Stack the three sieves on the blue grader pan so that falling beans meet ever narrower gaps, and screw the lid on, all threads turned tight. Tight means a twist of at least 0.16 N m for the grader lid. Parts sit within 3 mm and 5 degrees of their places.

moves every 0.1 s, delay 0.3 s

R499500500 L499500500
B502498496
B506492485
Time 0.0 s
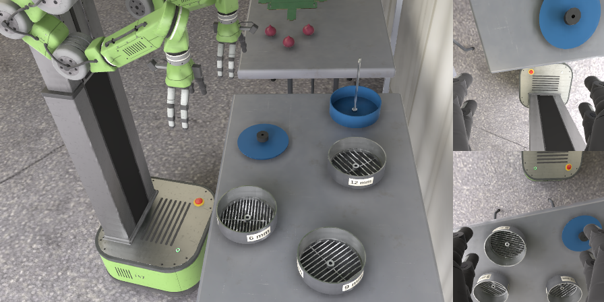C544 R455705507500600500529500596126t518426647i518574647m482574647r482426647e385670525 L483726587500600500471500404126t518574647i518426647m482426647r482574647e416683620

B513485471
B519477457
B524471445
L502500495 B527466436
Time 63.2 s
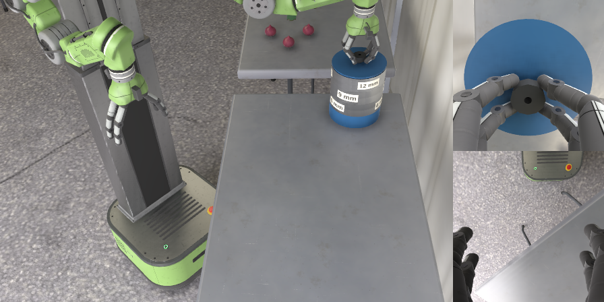C544 R423705494500600500573500568126t518426647i518574647m482574647r482426647e371670544 L583728583500600500400500502019t518516648i518481647m482482647r482518647e508677597

L498499500500556499500
L498498500500558500500t500490496i500514495m500513495r500487495
L498498500500558500500t500489496i500515494m500514494r500485494
L499498500500557500500t500488496i500517494m500516494r500484494
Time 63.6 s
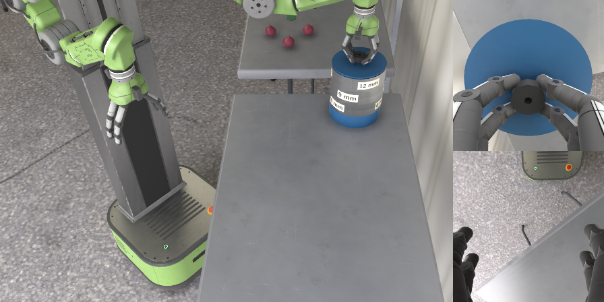C544 R423705494500600500573500568126t518426647i518574647m482574647r482426647e371670544 L583728583500600500412500547017t519515647i518483646m482483646r482517646e508677597

L498498500500557500500t499489496
L498498500500558499500
L498498500500558499500
L498498500501558499500
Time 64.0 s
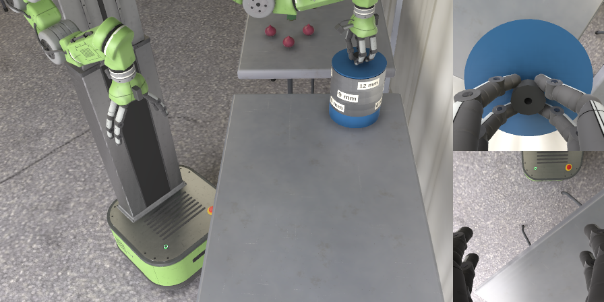C544 R423705494500600500573500568126t518426647i518574647m482574647r482426647e371670544 L583728583500600499489501599014t519514646i518483646m482484646r482516646e508676597

L498498500501558499500e501500500
L498498500500557500500
L498498500500558500500
L498498500500558499500
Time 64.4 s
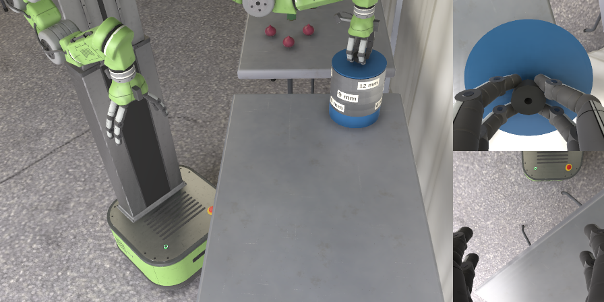C544 R423705494500600500573500568126t518426647i518574647m482574647r482426647e371670544 L583728583500600500560500580014t519514646i518484646m482484646r482516646e507676597

L498498500500558499500
L498498500500557500500
L498498500500557500500
L498498500500558499500
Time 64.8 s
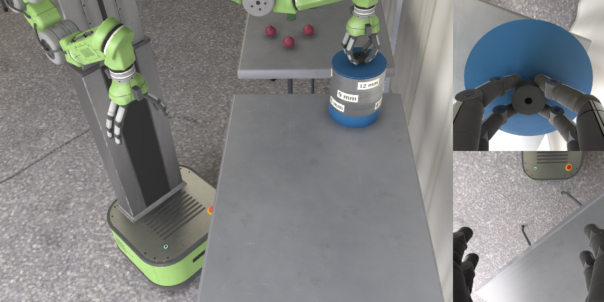C544 R423705494500600500573500568126t518426647i518574647m482574647r482426647e371670544 L583728583500600499600500496014t519514646i518484646m482484646r482516646e507675597

L498498500500558499500i501516494m501515494r501483493
L498498500500558500500
L498498500500558500500
L498498500500557499500
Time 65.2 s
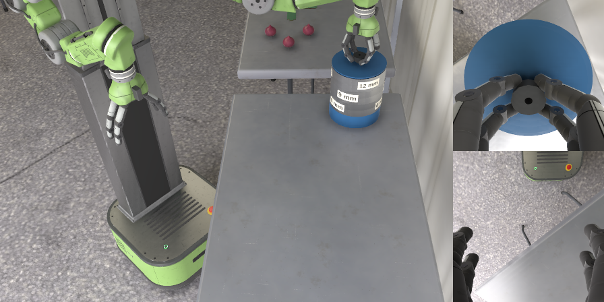C544 R423705494500600500573500568126t518426647i518574647m482574647r482426647e371670544 L583728583500600500562499421014t519514646i518484646m482484646r482516646e507673597

L498498500500557499500
L498498500500554500500
L498498500500534500500
L498498500500513500500i501516493m501515494r501484493
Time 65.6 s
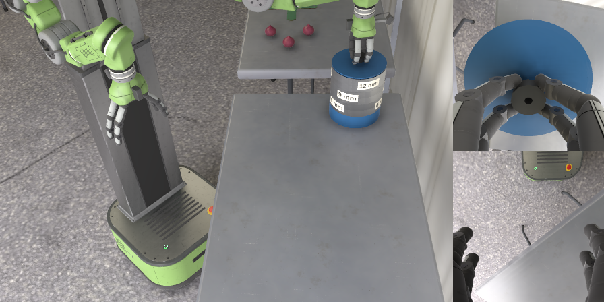C544 R423705494500600500573500568126t518426647i518574647m482574647r482426647e371670544 L583729583500600500481500402014t519514646i518484646m482484646r482516646e507671597

Lt499491497i501514495m501513495r501486495
Lt499493497i501511495m501510496r501489495
L498498501500499500500t499495498i501508497m501508497r501491497
L498498501500498500500t500498499i500503499m500503499r500497499
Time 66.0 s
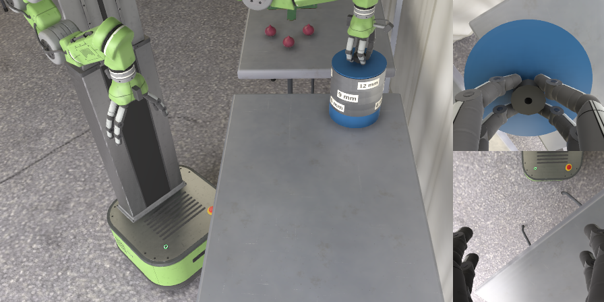C544 R423705494500600500573500568126t518426647i518574647m482574647r482426647e371670544 L583729583500600500443500418014t519514646i518484646m482484646r482516646e507670597

L498498500500497500500t500501500i500500501m500500499r500501500
L498498500500495500500i500499500m500499500r500501500
L498498500500493500500t500502500i500498500m500499500r500502500
L498498500500489500500t500502500m500499500r500502500
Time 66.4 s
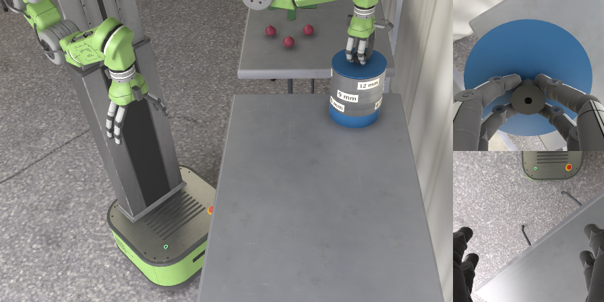C544 R423705494500600500573500568126t518426647i518574647m482574647r482426647e371670544 L583728583500600500444500417016t519515647i518483647m482483646r482517646e507670597

L498498500500482500500t500507500i500495500m500495500r500506500
L498498500500466500500t499508499i500492499m500492500r500507500
L499498500500451500500m500494500r500505500
L499499500500444500500t499503500i500497500m500498500
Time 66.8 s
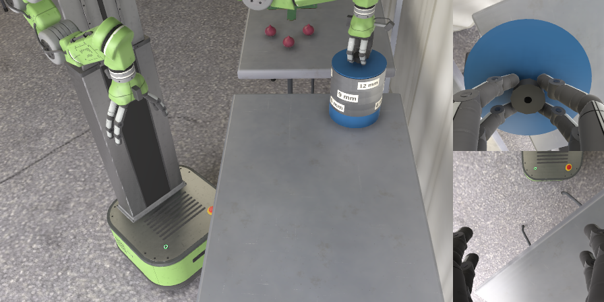C544 R423705494500600500573500568126t518426647i518574647m482574647r482426647e371670544 L583728583500600500460499408022t519519647i518480647m482480646r482520646e507671597

L499499500500442500500
L498499500500442500500i500501500
L498499501500442500500
L499499501500442500500i500501500
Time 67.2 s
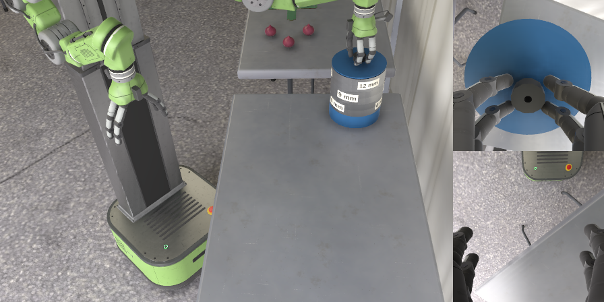C544 R423705494500600500573500568126t518426647i518574647m482574647r482426647e371670544 L583728583500600499527500404035t518525646i518474646m482475646r482524646e507672597

L499498500500442500500
L498499500500442500500
L498499500500442500500
L499499500500442500500
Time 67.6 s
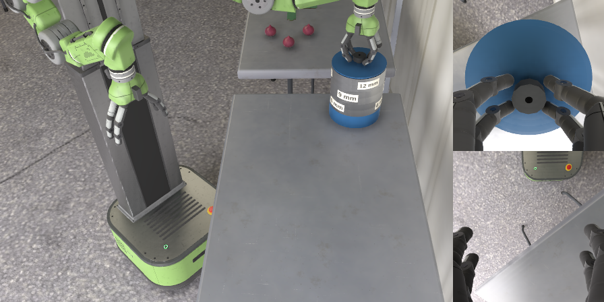C544 R423705494500600500573500568126t518426647i518574647m482574647r482426647e371670544 L583728583500600499591500458034t518525647i518475646m482476646r482524646e507674597

L499498500500443500500
L498499500500443500500
L498499500500442500500
L499499500499442500500
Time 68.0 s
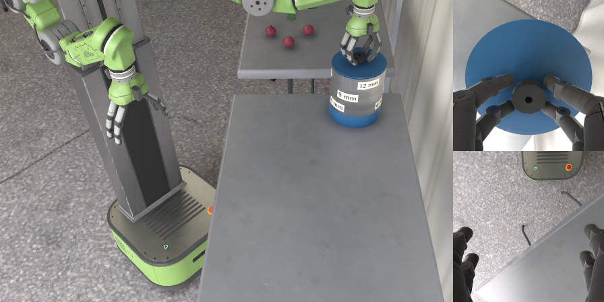C544 R423705494500600500573500568126t518426647i518574647m482574647r482426647e371670544 L583728583500600500586500552034t518525647i518475647m482476646r482524646e507676597

L499499500499442500500
L499499500500442500500
L498498500500442500500
L498498500500443500500
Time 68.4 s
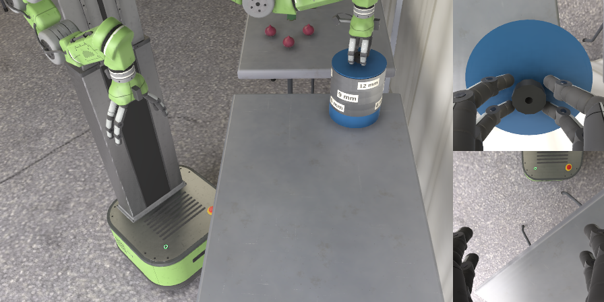C544 R423705494500600500573500568126t518426647i518574647m482574647r482426647e371670544 L583728583500600499516500599034t518525647i518475647m482476646r482525646e507677597

L499499500499443500500
L499499500499442500500
L499498501500442500500
L498499501500442500500
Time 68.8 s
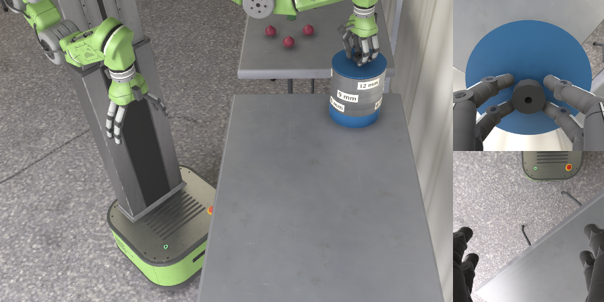C544 R423705494500600500573500568126t518426647i518574647m482574647r482426647e371670544 L583728583500600500444500583034t518525647i518475647m482476646r482525646e507677597

L498499500500446500500
L498499500500466500500
hold
L498499500499498500500
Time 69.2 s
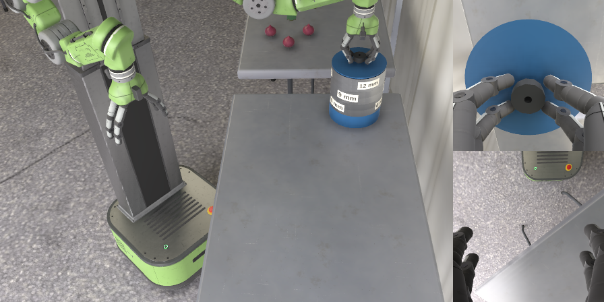C544 R423705494500600500573500568126t518426647i518574647m482574647r482426647e371670544 L583728583500600500400500503034t518525647i518475647m482476646r482525646e508678597

hold
hold
L499499500500502500500t500497500i500503500m500502500r500498500
Lt500495500i500505500m500505500r500495500
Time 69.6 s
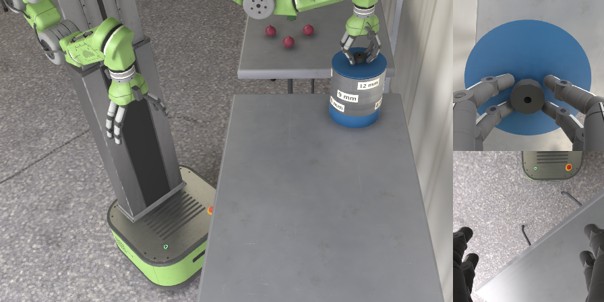C544 R423705494500600500573500568126t518426647i518574647m482574647r482426647e371670544 L583728583500600499400500491034t518525647i518475647m482476646r482524646e508678597

L499499500500503500500t500495500i500505500
L499499500500504499500t500495500i500505500m500505500r500495500
L499499500500504499500t500495500i500505500m500500501r500495500
L498499500501506500500t500499500i500505500m500499500r500495500
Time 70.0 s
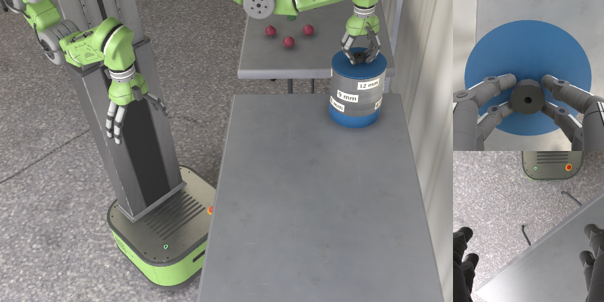C544 R423705494500600500573500568126t518426647i518574647m482574647r482426647e371670544 L583728583500600499400500494025t518521647i518479647m482479646r482521646e508678597

L498499501501511500500t500498499i500503499m500503499r500497499
L499499501500519500500t500494498i500509497m500511497r500492497
L499499500500535500500t500491497i500513495m500515495r500489496
L499499500500549500500t500492497
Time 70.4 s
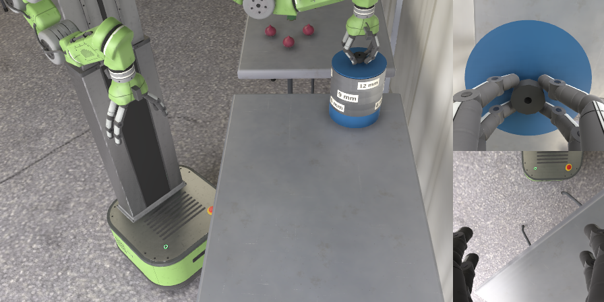C544 R423705494500600500573500568126t518426647i518574647m482574647r482426647e371670544 L583728583500600500400500502021t518518647i518481647m482479647r482519647e508678597

L498499501500556500500i500511496m500511496r500488496
L498498501500558499500t500492497i500512495m500513495r500487495
L498498501500558499500t500492497i500514495m500514495r500485495
L499498500500558500500t500491496i500515494m500516494r500484494
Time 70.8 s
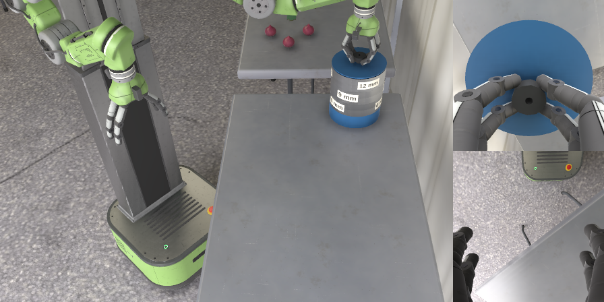C544 R423705494500600500573500568126t518426647i518574647m482574647r482426647e371670544 L583728583500600500417500556016t519516646i518483646m482482646r482519647e508677597

L499498500500557500500
L499498500500557499500
L499498500500558499500
L499498500501558500500
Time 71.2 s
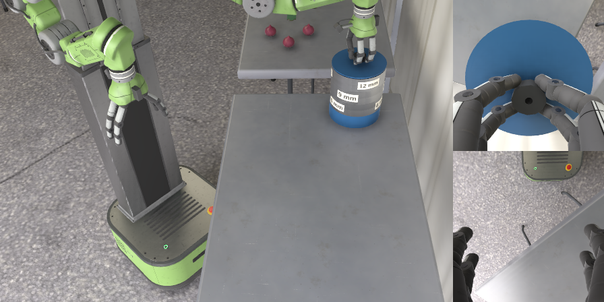C544 R423705494500600500573500568126t518426647i518574647m482574647r482426647e371670544 L583728583500600499499501600014t519514645i518484646m482483646r482518646e508677597

L499498500501558500500
L499498500500558499500
L499498500500557499500
L499498500500558500500
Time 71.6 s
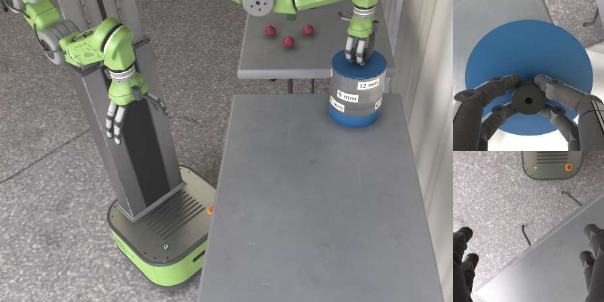C544 R423705494500600500573500568126t518426647i518574647m482574647r482426647e371670544 L583729583500600500576500565014t519514645i518484646m482483646r482518646e508675597

L499498500500558500500
L499498499500558499500e499499499
L498498499500558499500
L498498499500557499500
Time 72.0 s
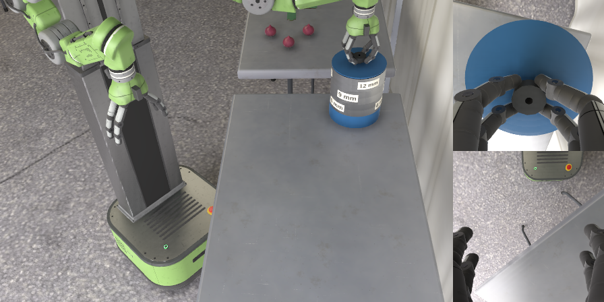C544 R423705494500600500573500568126t518426647i518574647m482574647r482426647e371670544 L583729583500600499599500485014t519514645i518484646m482483646r482518646e507674597

L498498499500557500500
L498498499500558500500
L498498499500558499500
L498498500500558499500
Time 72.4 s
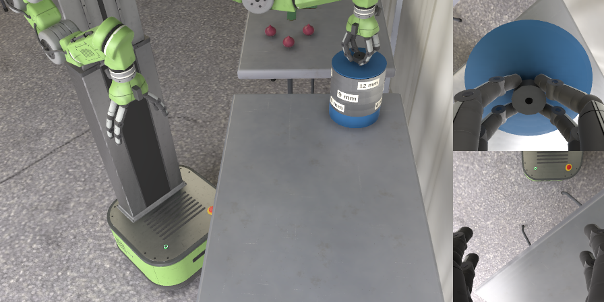C544 R423705495500600500573500568126t518426647i518574647m482574647r482426647e371670544 L583729584500600499563499422014t520514645i518484646m482483646r482518646e507673597

L498498500500558499500
L498498500500554500500
L498498500500534500500
L498498500500512500500
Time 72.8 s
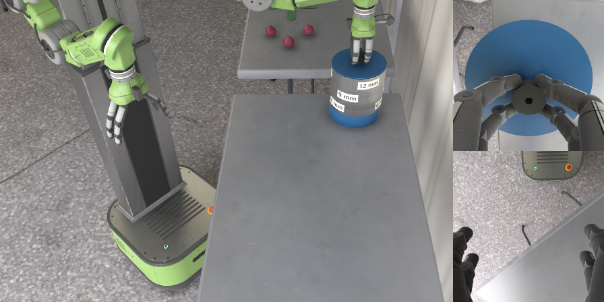C544 R423705494500600500573500568126t518426647i518574647m482574647r482426647e371670544 L583729583500600500481500402014t519514645i518484646m482483646r482518646e507671597

hold
hold
L497498500500498499500m500514494
L497498500500497499500t499497498i500509496m500509496r500489496
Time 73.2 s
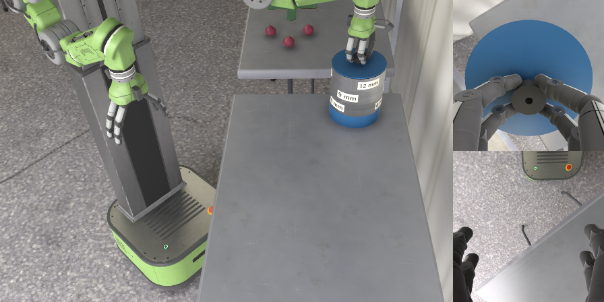C544 R423705494500600500573500568126t518426647i518574647m482574647r482426647e371670544 L583729583500600500443500418014t519514645i518484646m482483646r482518646e507670597

L498498500500496500500t499504500i500499499m500500499r500499499
L497498500500493500500t499510502i500493501m500493501r500506501
L497498500500488500500t499510502i500492501m500492501r500507501
L497498499500481500500t499509501i500492501m500493501r500507500
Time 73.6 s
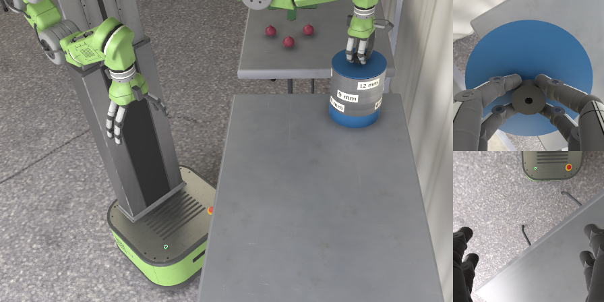C544 R423705494500600500573500568126t518426647i518574647m482574647r482426647e371670544 L583729583501600500446500416015t519515645i518484646m482483646r482518646e507670597

L499498500500466500500t500503500i500496500m500497500r500504500
L499499500500451500500m500499500r500501500
L499499500500444500500t500498500
L499499500499443500500i500501500
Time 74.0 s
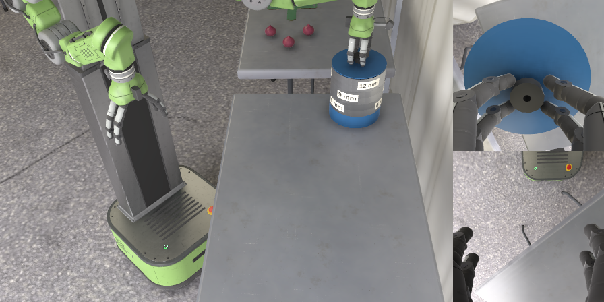C544 R422705494500600500573500568126t518426647i518574647m482574647r482426647e371670544 L583728583500600500467500406034t518526647i518476647m482475647r482524647e507670597

L499499500499443500500t500499500
L498499500500443500500
L498498500500442500500
L498498500500442500500
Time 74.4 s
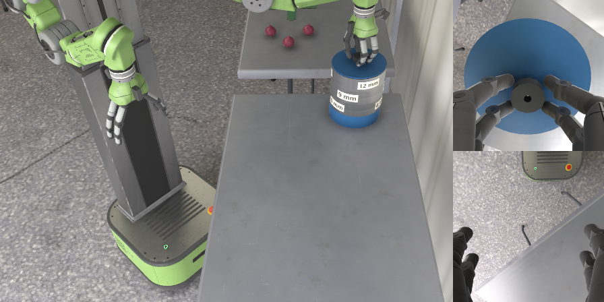C544 R423705494500600500573500568126t518426647i518574647m482574647r482426647e371670544 L583728583500600499556499417033t518524647i518475647m482475646r482525647e507673597

L499499501500442500500
L499499500500443500500
L499499500500443500500
L498499500500443500500
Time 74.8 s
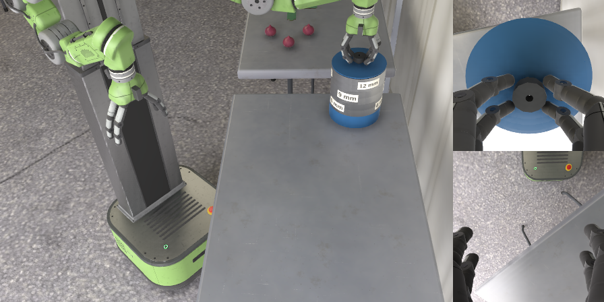C544 R423705494500600500573500568126t518426647i518574647m482574647r482426647e371670544 L583728583500600499598499478032t518524647i518476647m482475646r482525647e507674597

L498499500500442500500
L498499500499442500500
L499499500499443500500
L499498500500443500500
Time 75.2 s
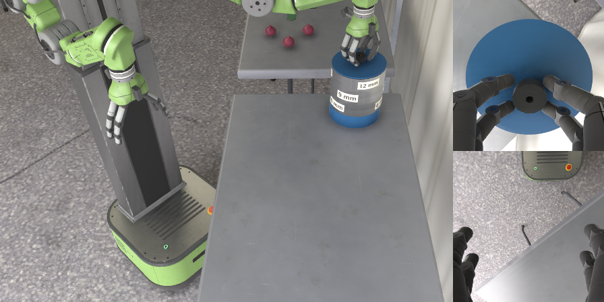C544 R423705494500600500573500568126t518426647i518574647m482574647r482426647e371670544 L583728583501600500573500568032t518524647i518476647m482475646r482525647e507676597

L499499500500442501500
L498499500499442500500
L498498501500443500500
L498499501500443500500
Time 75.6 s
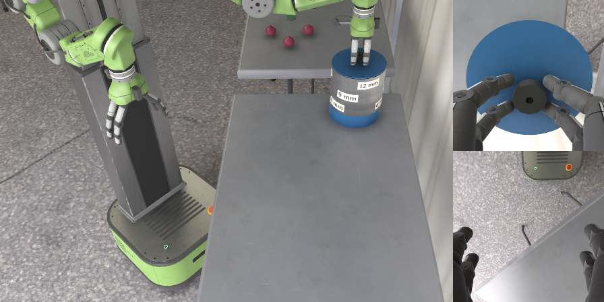C544 R423705494500600500573500568126t518426647i518574647m482574647r482426647e371670544 L583728583500600500496500600032t518524647i518476647m482475646r482525647e508677597

L499498500500442500500
L498499500499443500500
L499498500499443500500
L499499500500446500500
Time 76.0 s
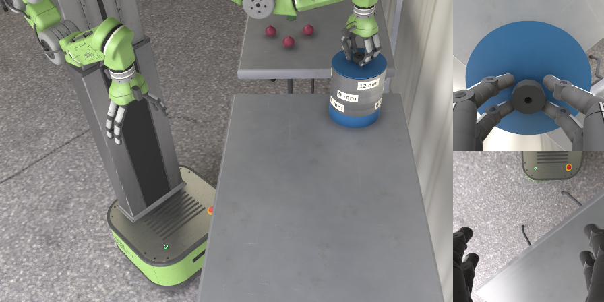C544 R423705494500600500573500568126t518426647i518574647m482574647r482426647e371670544 L583728583500600500429500570032t518524647i518476647m482475646r482525647e507677597

L499499500500466500500
L498499500500488500500
hold
hold
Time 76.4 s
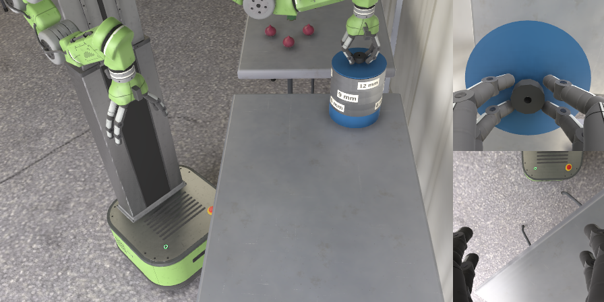C544 R423705494500600500573500568126t518426647i518574647m482574647r482426647e371670544 L583728583500600500400500499032t518524647i518476647m482475646r482525647e508678597

Lt500497500i500503500m500502500r500497500
L499500501500502500500t500495500i500505500m500505500r500494500
L499500501500503500500t500495500
L499499500500504499500t500495500i500505500m500505500r500494500
L499498500500505499500t500495500i500501500m500505500r500494500
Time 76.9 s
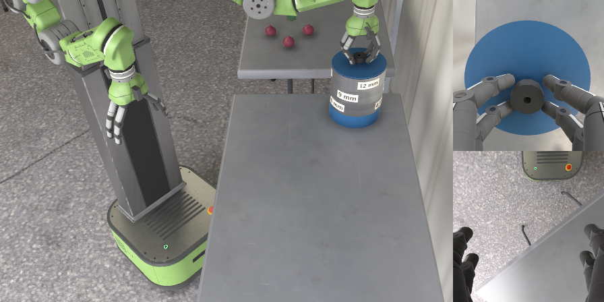C544 R423705494500600500573500568126t518426647i518574647m482574647r482426647e371670544 L583728583500600500400500494032t518524647i518476647m482475646r482524647e508678597

L498498500500506500500t500498500i500499500m500502500r500499500
L498499500500511500500t500496498i500506498m500506498r500493497
L499499500500519500500t500493497i500514495m500512495r500487495
L499499500500534500500t500490495i500518493m500517493r500483492
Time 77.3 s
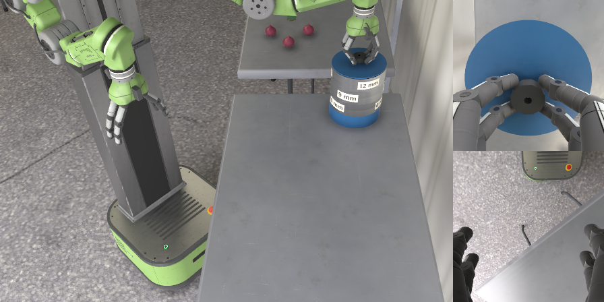C544 R423705494500600500573500568126t518426647i518574647m482574647r482426647e371670544 L583728583501600500400501500022t518518647i518480647m482480647r482519647e507678597

L499498500500549500500t500491496i500514495r500485494
L498498500500556499500i500512496m500514495
L498498500500558499500
L498498500501558500500
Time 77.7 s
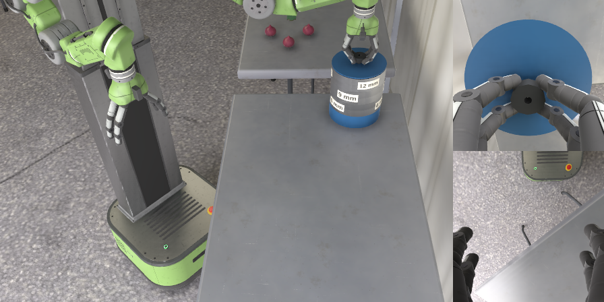C544 R423705494500600500573500568126t518426647i518574647m482574647r482426647e371670544 L583729583500600500405500531015t519515646i518484645m482483646r482516646e508678597

L498498500501558500500
L498498500500557500500
L498498500500558500500
L498498500500558499500
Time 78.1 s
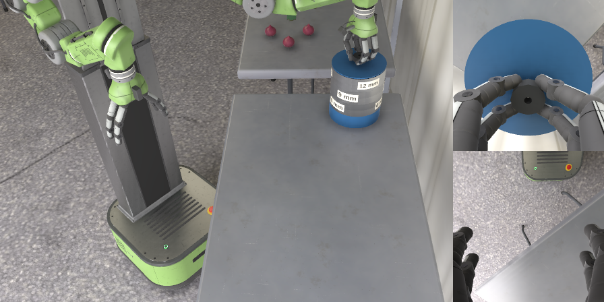C544 R423705494500600500573500568126t518426647i518574647m482574647r482426647e371670544 L583729583500600500470500595015t519515645i518484645m482484646r482515645e507677597

L498498500500558499500
L498498500500557500500
L498498500501558500500
L498498500500558499500e499500499
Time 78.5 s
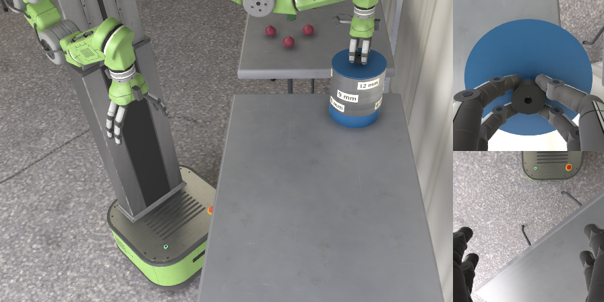C544 R423705494500600500573500568126t518426647i518574647m482574647r482426647e371670544 L583729583500600499553500585015t519515645i518484645m482484646r482515645e507676597

L498498500500558499500
L498498500500557500500
L498498500500558500500
L498498500500558499500
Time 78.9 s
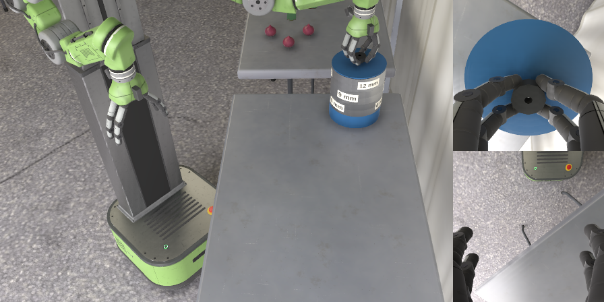C544 R423705494500600500573500568126t518426647i518574647m482574647r482426647e371670544 L583729583500600500597500525015t519515645i518484645m482484646r482515645e507675597

L498498500500558499500
L498498500500557499500
L498498500500558500500
L498498500500558500500
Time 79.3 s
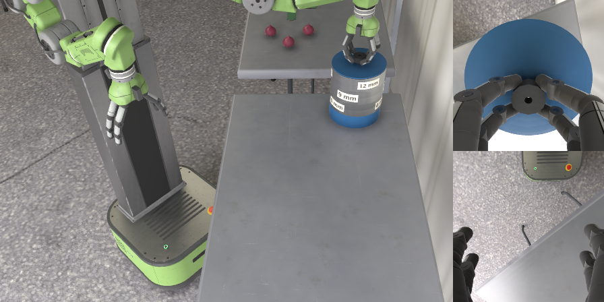C544 R423705494500600500573500568126t518426647i518574647m482574647r482426647e371670544 L583729583500600500582500443015t519515645i518484645m482484646r482515645e507674597

L498498500500558499500t499492497i501512495m501513495r501487495e499498500
L498498500500557499500
L498498500500554500500
L498498500500534500500
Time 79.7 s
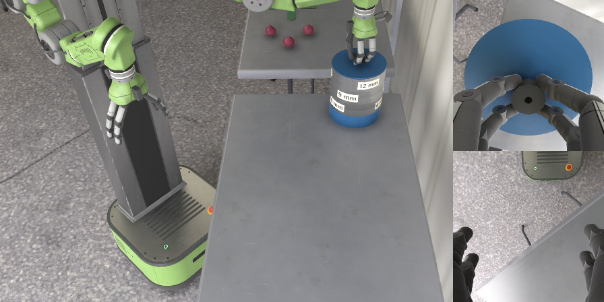C544 R423705494500600500573500568126t518426647i518574647m482574647r482426647e371670544 L583729583500600500511500401015t519515645i518484645m482484646r482515645e507672597

L498498500500512500500
hold
Li501512496m501513495r501487496
Lt499494498i501509497m501510496r501490497
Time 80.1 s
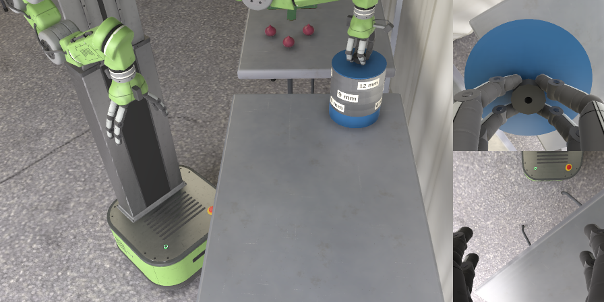C544 R423705494500600500573500568126t518426647i518574647m482574647r482426647e371670544 L583729583500600500442500419015t519515645i518484645m482484646r482515645e507670597

L498498500500499500500t500498499i500503499m500503499r500497499
L498498500500497500500t500501500i500499500m500499500r500501500
L498498500500495500500t500501500i500499500m500499500r500501500
L498498500500494500500t500502500i500498500m500499500r500502500
L498498500500489499500t500502500i500498500m500498500r500503500
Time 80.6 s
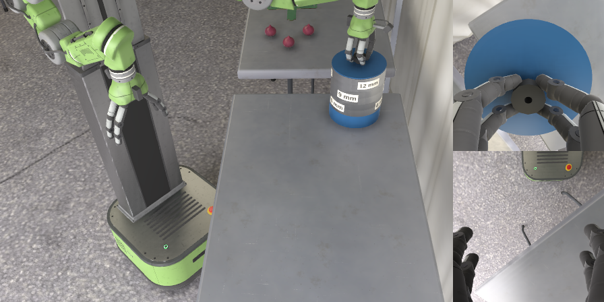C544 R423705494500600500573500568126t518426647i518574647m482574647r482426647e371670544 L583729583500600500442500419016t519516646i518484646m482484646r482515646e507670597

L499498500500481499500t500506500i500495500m500495500r500506500
L499499500500467500500t499505500i500494500m500494500r500508500
L498499500500453500500t499505500i500494500r500506500
L498499500500446500500t499502500m500498500
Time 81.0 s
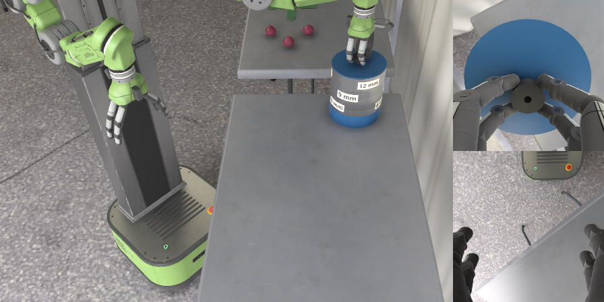C544 R423705494500600500573500568126t518426647i518574647m482574647r482426647e371670544 L583729583500600500451500413021t519518646i518481646m482481646r482517646e507671597

L499498500499445500500t500501501i500499501
L499498500500445500500t500501501
L498499500500445500500
L498499500500445500500i500501500
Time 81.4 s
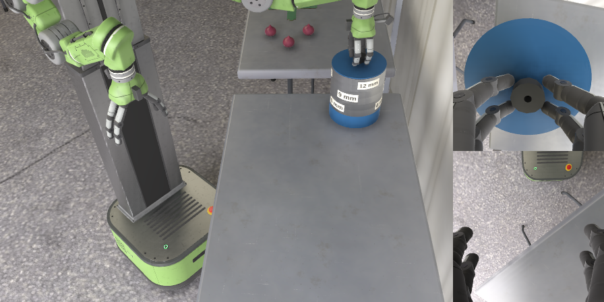C544 R423705494500600500573500568126t518426647i518574647m482574647r482426647e371670544 L583729583500600500522500403033t518524646i518475646m482475646r482525646e507673597

L499499500500445500500
L499499500500445500500
L498499500499445500500
L499498500499445500500
